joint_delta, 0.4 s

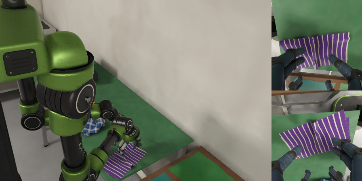R joints -28 -2 99 -15 -59 -148, 478 -21 111, 0 11 -99, -100 -3 0, 65, tips 0 -42 145, 12 41 146, -12 40 147. L joints -22 -5 102 -12 -58 -152, 476 70 110, 1 -11 -99, 100 3 0, 51, tips 0 35 146, 12 -34 147, -12 -34 147. Torso joints 813. Base. Camera -133 -765 1071, 55 66 -52, 80 -60 9

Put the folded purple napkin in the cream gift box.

R498512444527551467488t500510499i500492499m500493499 L495494466461526565504t500502500i500498500m500498500 B500500500
